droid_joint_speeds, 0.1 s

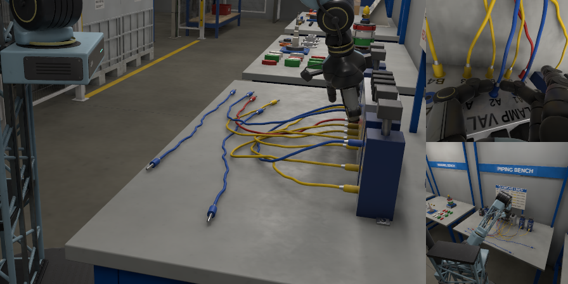R joints 39 47 29 94 -3 29 -101, 826 -164 928, 32 23 -92, 8 96 27, 11, tips 0 -19 156, 30 98 175, 0 15 160, -30 95 176. Torso joints 523. Base. Camera 367 -1426 1293, 9 94 -33, 100 -8 4

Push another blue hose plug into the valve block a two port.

[0.10, -0.18, 0.12, 0.19, 0.01, 0.05, -0.07, 0.92, 0.000, -0.020, -0.003, 0.000, 0.000, 0.000, 0.000, 0.025, -0.002, 0.000, 0.000, 0.000, -0.001, 0.000, 0.000, 0.00]
